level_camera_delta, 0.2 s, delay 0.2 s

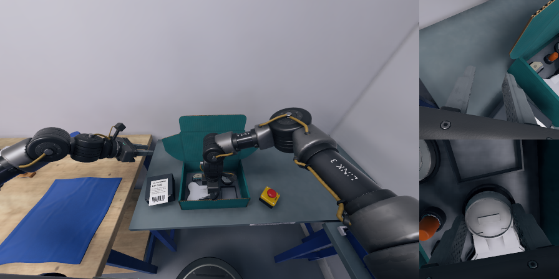R 11 634 318, -1 100 -1, 6 -1 -100, 57. L -274 460 416, 54 65 54, 70 0 -71, 35. Base. Camera 1523, 0 69 72, 100 0 0

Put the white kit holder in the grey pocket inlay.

R500510500500500500488 L500500500
